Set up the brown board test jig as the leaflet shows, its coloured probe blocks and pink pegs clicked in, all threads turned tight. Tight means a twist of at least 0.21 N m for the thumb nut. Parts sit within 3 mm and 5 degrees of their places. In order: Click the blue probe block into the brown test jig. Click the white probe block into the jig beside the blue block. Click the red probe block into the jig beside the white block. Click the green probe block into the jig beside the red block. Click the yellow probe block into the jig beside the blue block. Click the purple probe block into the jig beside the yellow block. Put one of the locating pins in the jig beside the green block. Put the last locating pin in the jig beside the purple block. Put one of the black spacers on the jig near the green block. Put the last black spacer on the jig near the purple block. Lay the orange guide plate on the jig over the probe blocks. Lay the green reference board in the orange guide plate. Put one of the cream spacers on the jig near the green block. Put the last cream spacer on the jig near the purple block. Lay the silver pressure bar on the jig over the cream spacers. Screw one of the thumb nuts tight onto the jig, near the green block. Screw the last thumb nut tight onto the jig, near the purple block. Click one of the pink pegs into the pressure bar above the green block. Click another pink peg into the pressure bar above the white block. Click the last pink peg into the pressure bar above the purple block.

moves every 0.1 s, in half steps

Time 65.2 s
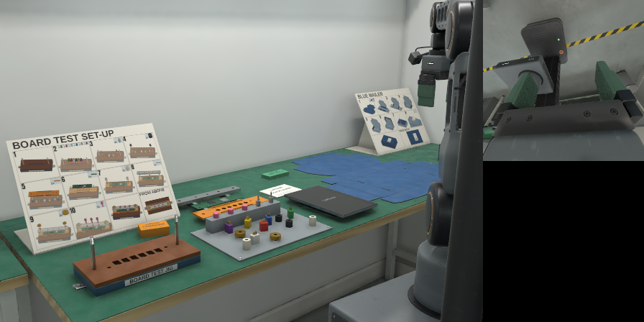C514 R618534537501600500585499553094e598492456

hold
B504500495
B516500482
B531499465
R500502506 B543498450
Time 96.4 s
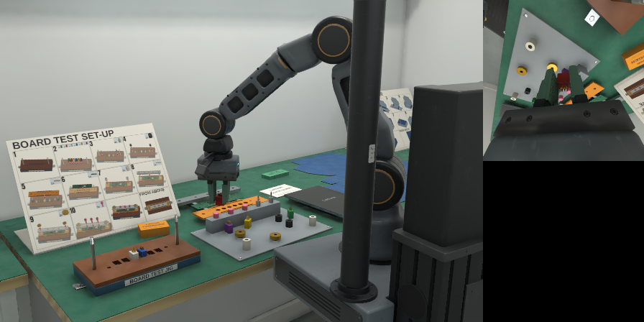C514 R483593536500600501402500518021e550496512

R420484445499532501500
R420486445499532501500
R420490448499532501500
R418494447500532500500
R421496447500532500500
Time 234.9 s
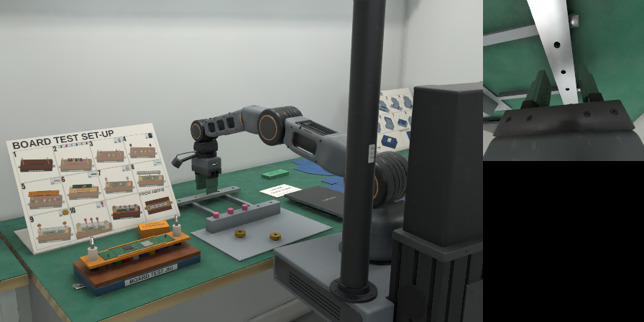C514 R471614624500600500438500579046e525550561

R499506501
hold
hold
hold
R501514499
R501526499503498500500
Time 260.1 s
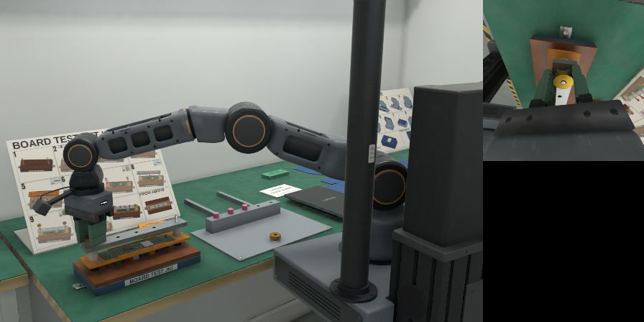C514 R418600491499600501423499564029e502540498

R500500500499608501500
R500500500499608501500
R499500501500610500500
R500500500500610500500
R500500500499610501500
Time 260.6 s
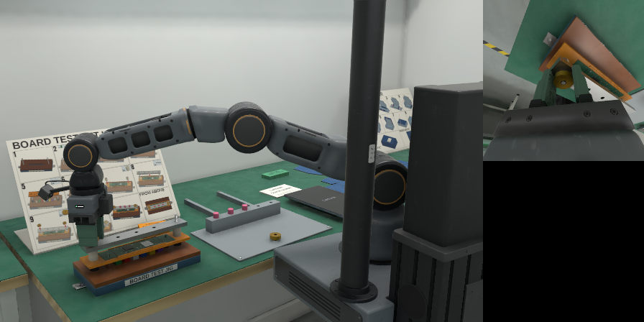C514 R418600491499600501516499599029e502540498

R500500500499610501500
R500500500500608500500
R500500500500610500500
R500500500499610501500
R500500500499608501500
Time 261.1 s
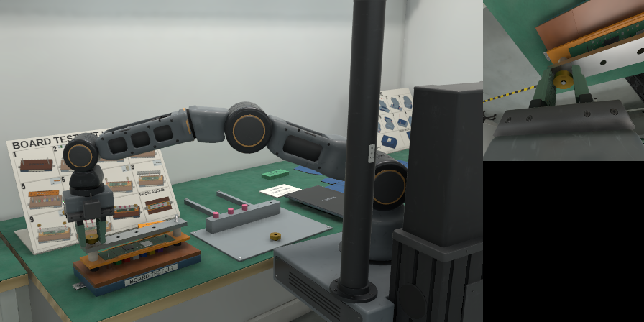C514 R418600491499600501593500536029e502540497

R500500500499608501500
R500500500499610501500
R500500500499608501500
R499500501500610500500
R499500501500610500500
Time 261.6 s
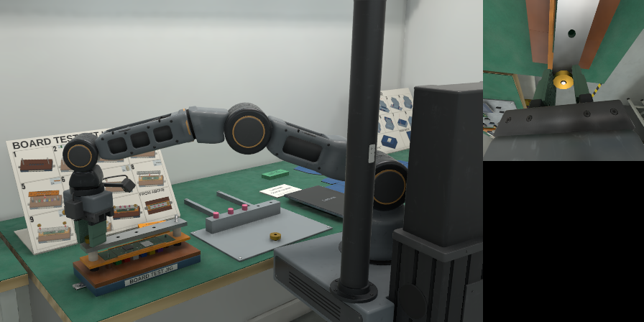C514 R418600491500600501578501438029e502540498

R500500500500604503500
R500500500501588501500
R500500500500566500510
R500500500500536500504
hold
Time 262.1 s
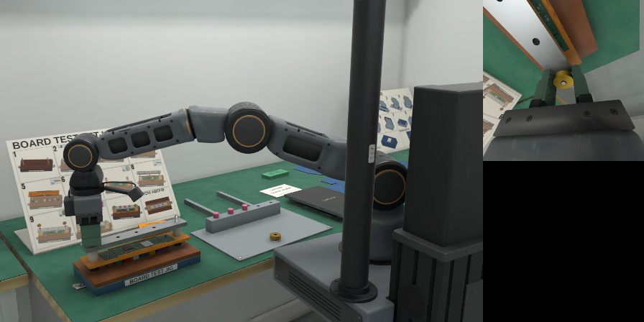C514 R418600491499600501528501404030e502540498

hold
R501500501500496500500
R501500501500474500497
R500500500500448500500
R500500500500422500500
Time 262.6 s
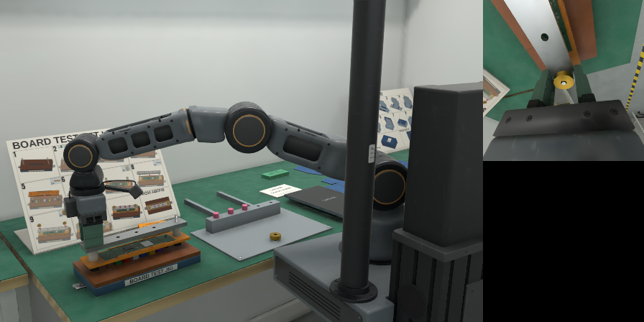C514 R418600491499600501553501415036e502539498

R500500500500400500500
R500498500500392500500
R500498500500390500500
R500500500500390500500
R500500500500392500500
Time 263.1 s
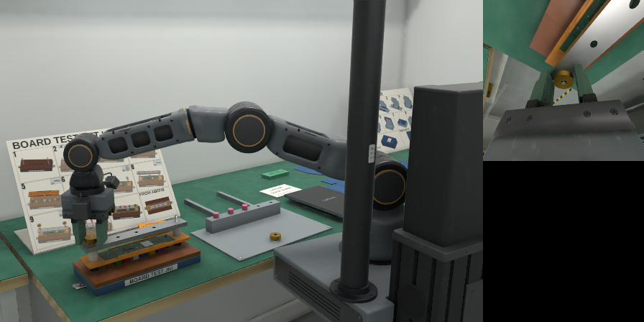C514 R418600491499600500600501502036e502539498

R500500500501392499500
R501500501501390499500
R500500500500390500500
R500500500500390500500
R500500500500390500500
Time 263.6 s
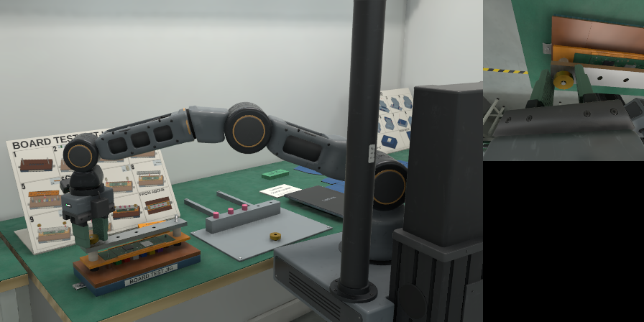C514 R418600491499600501549500587036e502540498

R500500500500392500500
R501498501500392500500
R501500501500392500500
R500500500500390500500
R500500500501390499500
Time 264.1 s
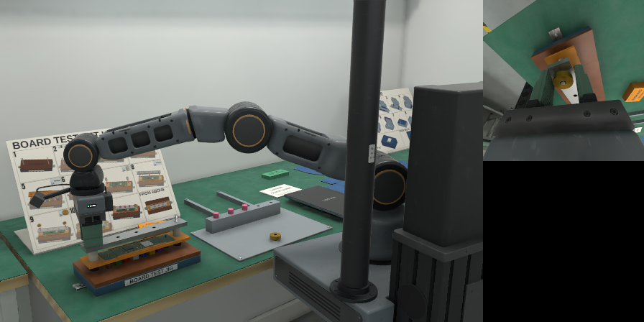C514 R418600491499600500449499586036e502539498

R500500500503392500500
R500500500500392500500
R500498500500390500500
R500500500500392500500
R500500500500392500500
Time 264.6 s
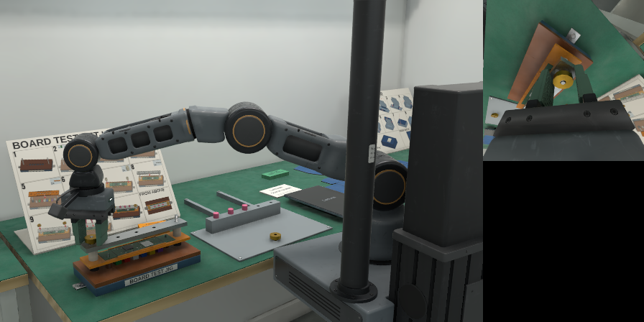C514 R418600491499600501400499501036e502540498

R500500500500392500500
R501500501500392500500
R501500501501390501500
R500500500501390501500
R500498500501394499500
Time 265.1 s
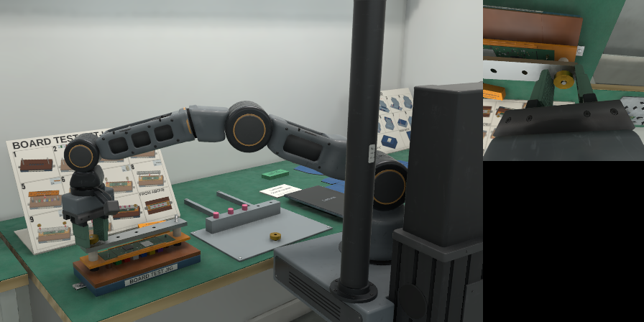C514 R418600491499600501449500414036e503539498

R500498500501414499500
R500500500500434500485
R500500500500464500500
hold
hold
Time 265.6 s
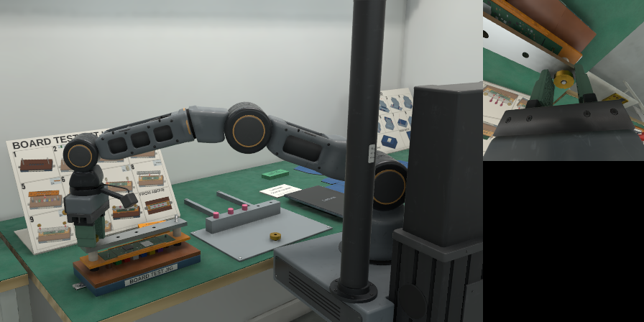C514 R418600491499600501487501401036e502540498

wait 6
R501500501500500500493
hold
hold
hold
hold
hold
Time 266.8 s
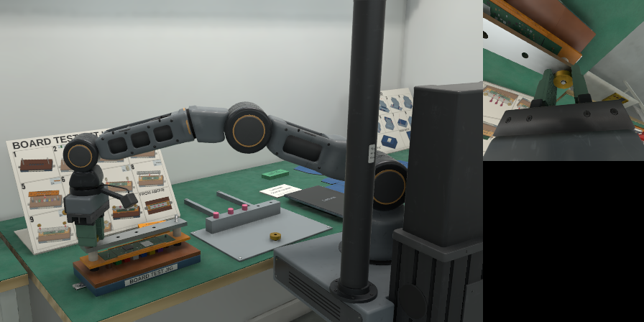C514 R418600491499600501487501401027e502540498

R501500501500524500500
R501500501500554500500
R501500501500582500500
R501500501499600501500
R500500500499606501500
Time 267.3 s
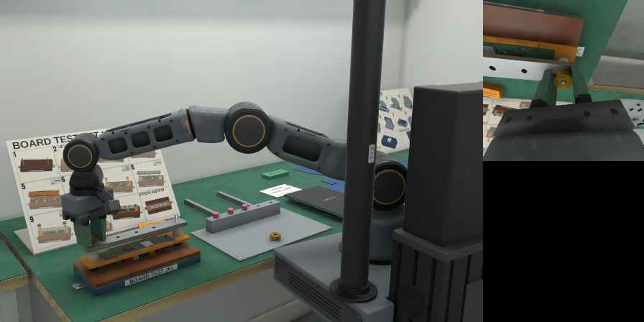C514 R418600491499600501435500424027e502539498

R500500500500610500500
R500500500499610501500
R500500500499610501500
R500500500499610501500
R500500500499608501500
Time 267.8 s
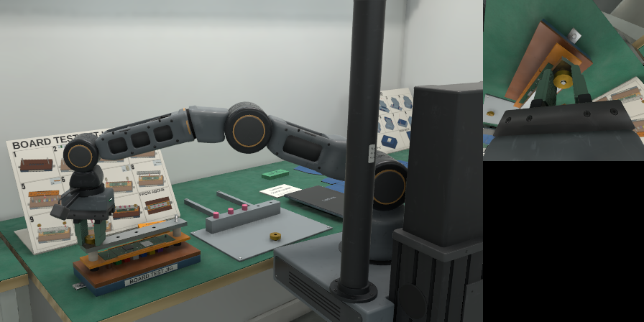C514 R418600491499600501401499517027e502540498

R500500500499608501500
R500500500499610501500
R500500500499610501500
R499500501499610501500
R499500501499610501500
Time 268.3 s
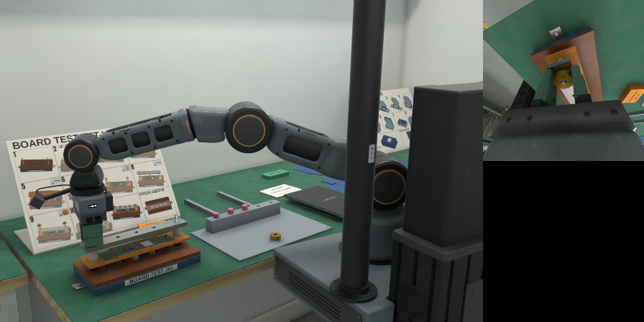C514 R419600491499600501464499593027e502539498

R499500501500610500500
R499500501500608500500
R499500501499608501500
R499500501499608501500
R499500501499610501500
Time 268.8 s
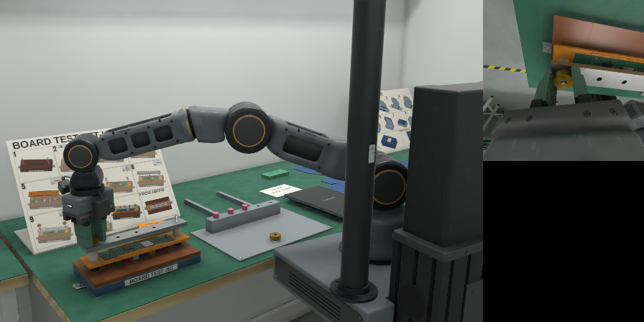C514 R419600491499600501562500579027e502540498

R499500501499610501500
R499500501499608501500
R499500501499610501500
R500500503500610503500
R500500503501608501500
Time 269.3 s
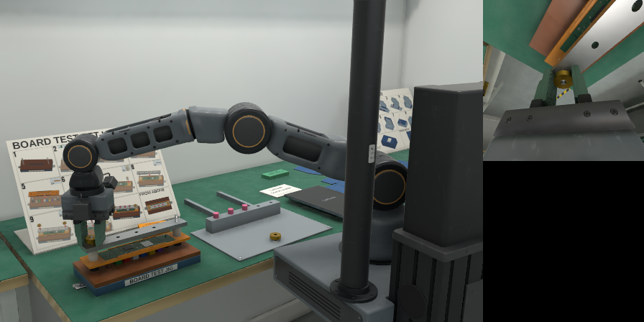C514 R418600491499600501599501486027e502540498

R500500503500608500500
R500500503500608500500
R501500501500604500500
R501500501499588501500
R501500501500568500510
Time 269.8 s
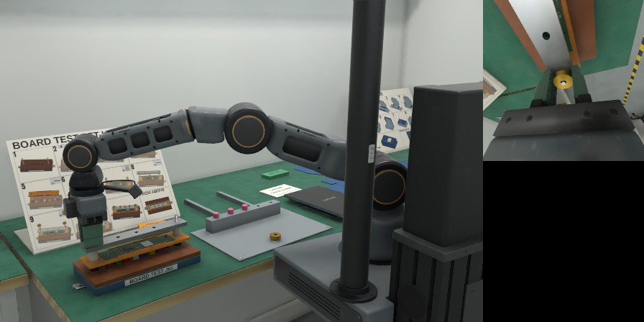C514 R418600491499600500545501410027e502540498

R501500501500536500506
R501500501500512500500
hold
hold
hold
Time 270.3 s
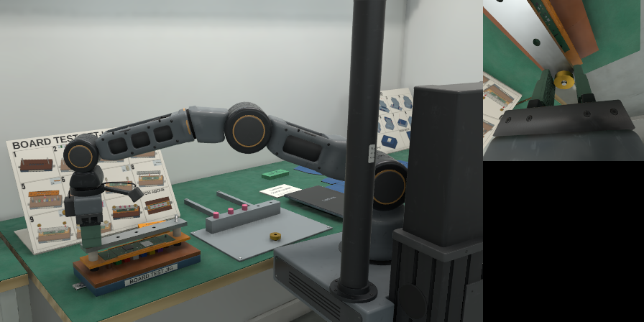C514 R418600491499600501529501404033e502540498

R500500500500496500503
R500500500500474500500
R500500500500448500500
R500500500500420500500
R500500500500402500500
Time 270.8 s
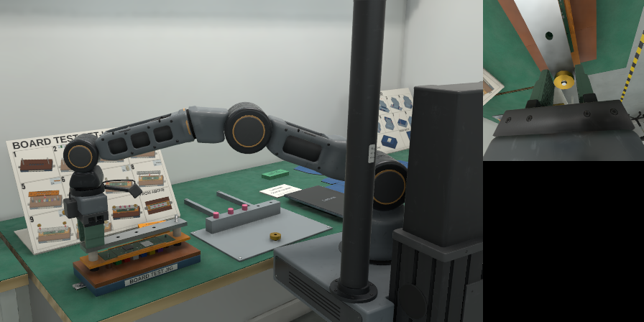C514 R418600491499600501562501422036e502540498

R500500500500392500500
R500500500500390500500
R500500500500392500500
R500498500501392501500
R500498500501392501500
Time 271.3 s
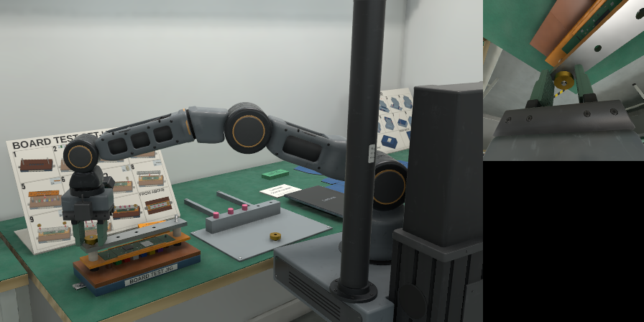C514 R418600491499600501599501513036e502539498

R503500500501392499500
R501500501501392499500
R500500500500390500500
R500500500500390500500
R500500500501390499500
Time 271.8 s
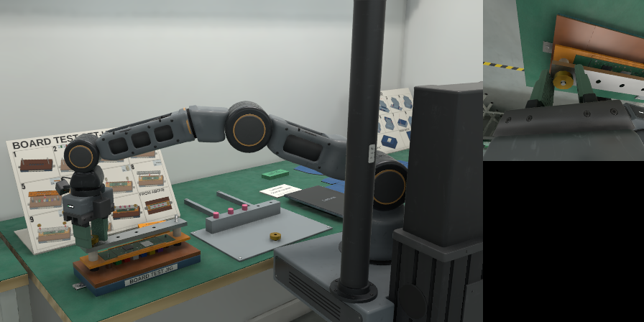C514 R418600491499600501539500592036e503539498

R500498500501392499500
R500500500500390500500
R500500500500392500500
R500500500501392499500
R500500500501390499500
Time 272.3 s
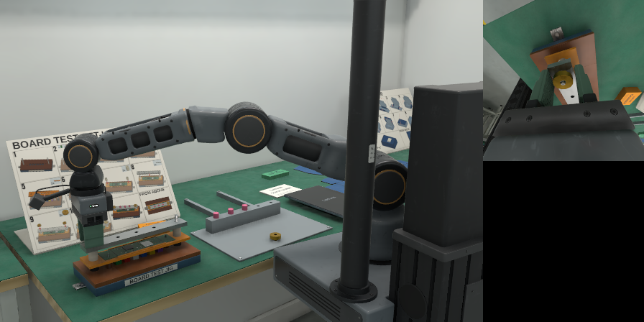C514 R418600491499600501441499581036e502540498

R500500500500390500500
R501498501500392500500
R501500501500390500500
R500500500500390500500
R500500500500392500500
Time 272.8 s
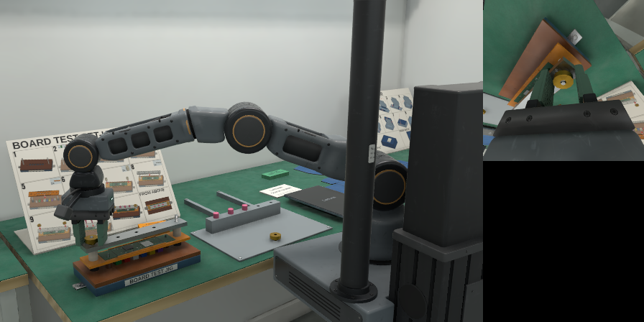C514 R418600491499600500401499489036e502540498

R500500500500392500500
R500500500501392501500
R500500500501392501500
R501498499501396499500
R500500500501412499500
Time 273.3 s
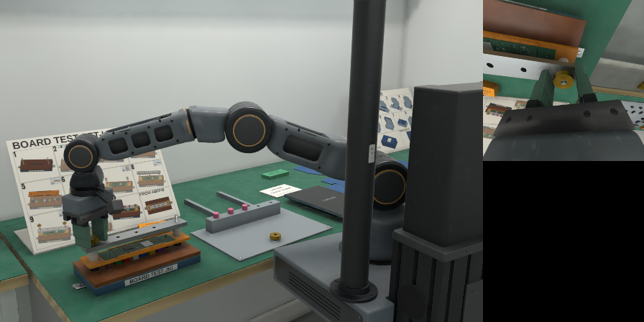C514 R418600491499600501457500410036e502540498

R500500500500434500484
R501500501500464500500
hold
hold
hold
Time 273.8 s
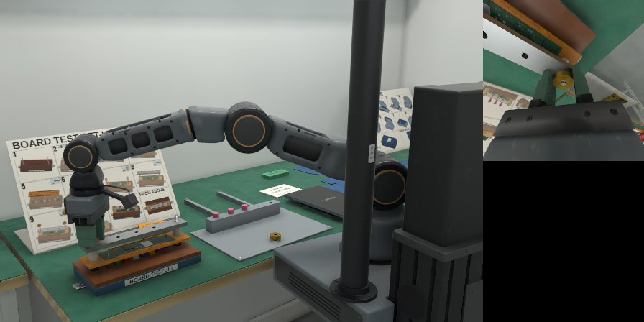C514 R418600491499600501488501401030e502540498

hold
hold
hold
R500498500500526500500
R500498500500554500500
R500500500499580501500
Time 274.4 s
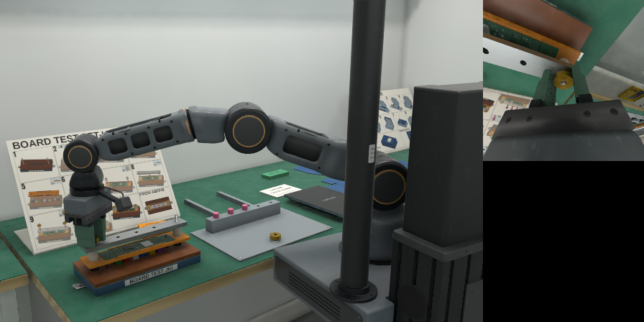C514 R418600491499600501461501408029e502540497

R500500500499600501500
R500500500499608501500
R500500500499610501500
R500500500499610501500
R500500500499610501500
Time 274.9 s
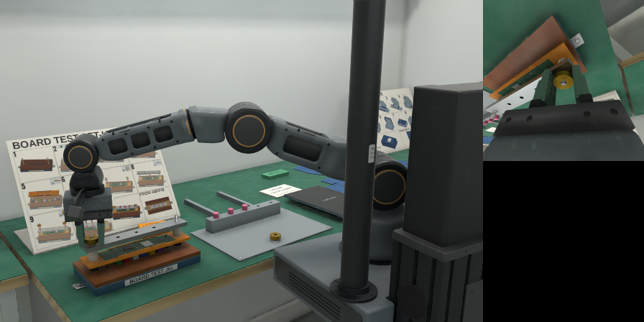C514 R418601491499600501401499486029e502540497

R500500500499608501500
R500500500499608501500
R500500500499608501500
R499500501499610501500
R499500501500610500500
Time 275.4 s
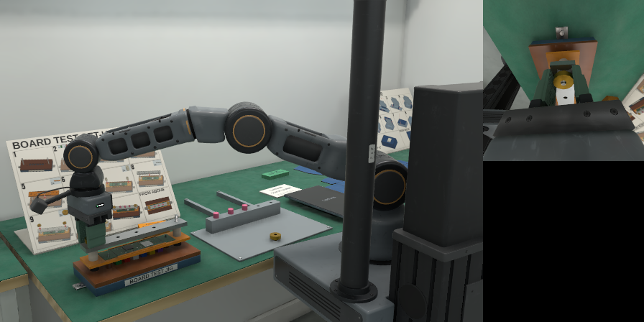C514 R418601491499600501437499578029e502540498

R499500501500610500500
R500500500499610501500
R500500500499608501500
R500500500500608500500
R500500500500608500500
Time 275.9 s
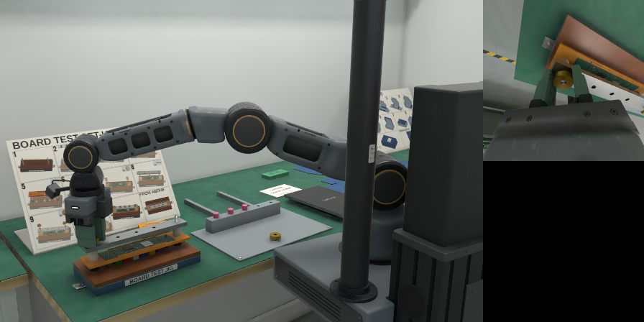C514 R418601491499600501535499593029e502540498

R500500500499610501500
R499500501499610501500
R499500501499608501500
R499500501499608501500
R500500500499610501500
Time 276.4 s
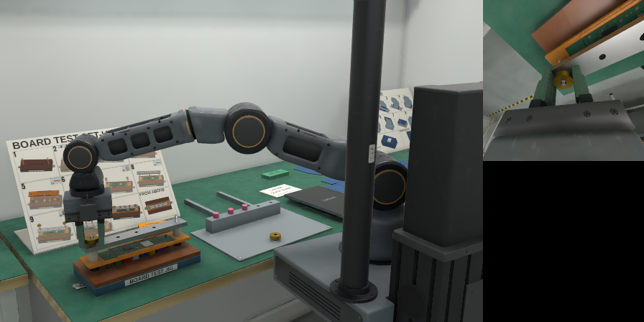C514 R418601491499600501599500517029e502540497

R500500500499610501500
R500500500499608501500
R499500501499610501500
R499500501500610500500
R499500501501606501500
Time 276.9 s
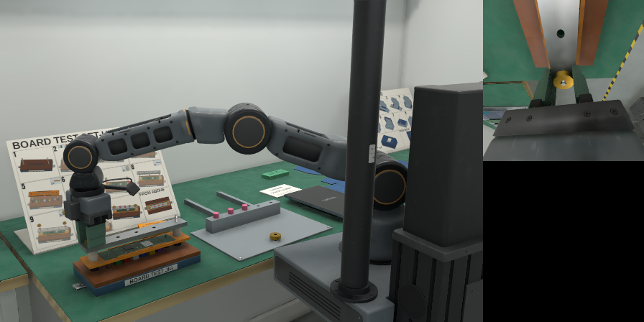C514 R418601491499600501565501424029e502540498

R500500500501588501500
R500500500500566500510
R500500500500536500504
hold
hold
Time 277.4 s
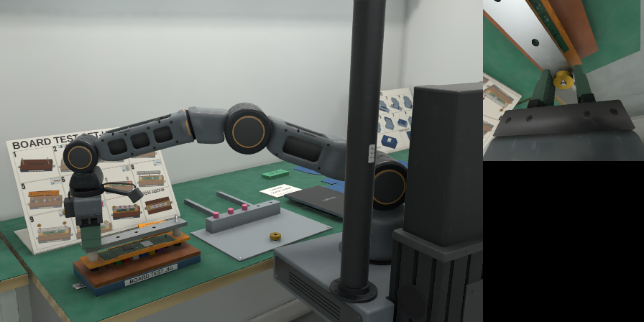C514 R418601491499600501529501404033e502540498

R501498501501496501503
R501498501501474501500
R500500500500446500500
R500500500500418500500
R500500500500400500500
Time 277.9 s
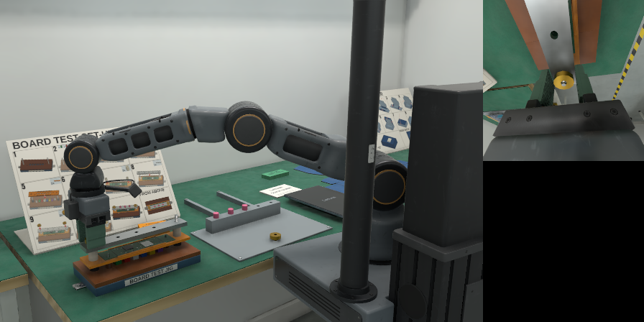C514 R418601491499600501570501428036e503539498

R500498500501392499500
R500500500501388499500
R500500500500388500500
R500500500500390500500
R500500500500388500500
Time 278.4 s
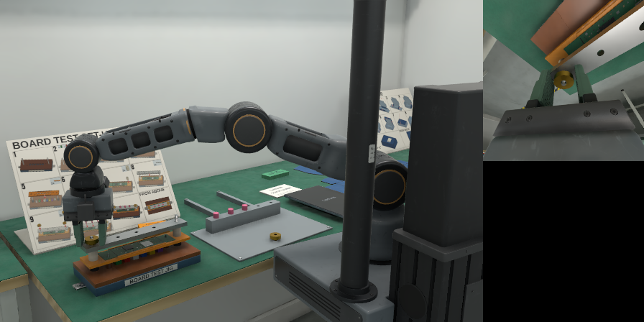C514 R418601491499600501597501525036e502539498

R500500500501388499500
R501500501501388499500
R501500501500390500500
R500500500500390500500
R500498500501388499500
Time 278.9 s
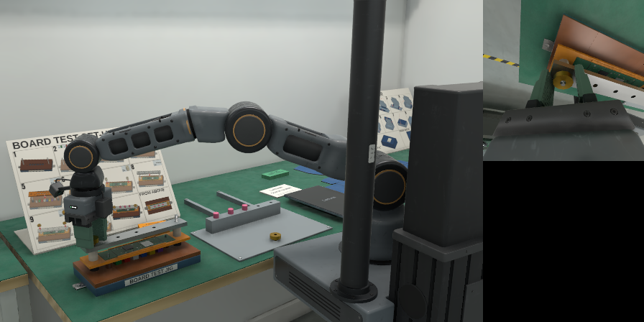C514 R418601491499600501524500597036e502539498

R500500500501388499500
R500500500500392500500
R500500500500410500500
R500500500500432500481
R500500500500464500500
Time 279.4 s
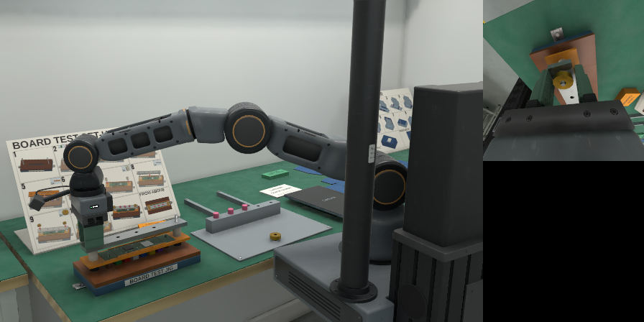C514 R418601491499600501446499584036e502540498

hold
R501500501500498500500
hold
hold
hold
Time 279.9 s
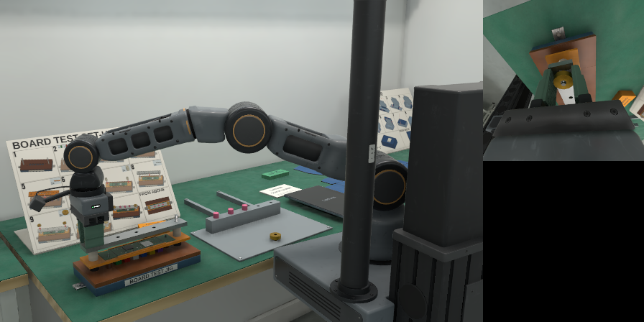C514 R418601491499600500444499583027e502539498

hold
R500500500500524500500
R500500500500552500500
R500500500500576500500
R500500500500592500500
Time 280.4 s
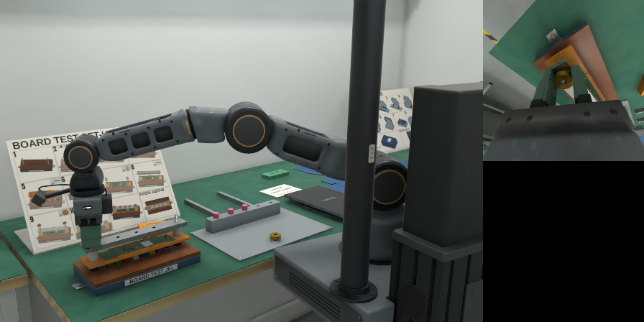C514 R418601491499600501484499599027e502540498

R500500500500600500500
R500500500500602500500
R500500500500602500500
R501500501499598501500
R501500501499582501500
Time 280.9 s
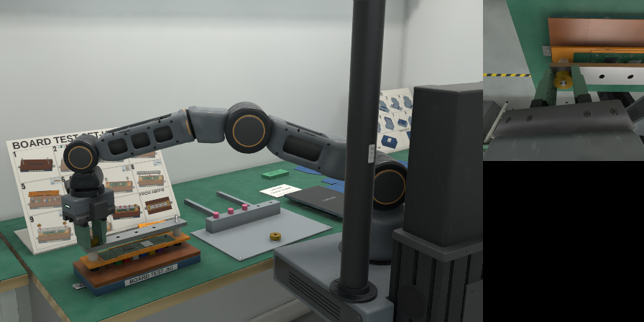C514 R418601491499600501570500571027e502540498

R500500500500562500500
R500500500500534500500
hold
R500500500500502500500
hold
hold
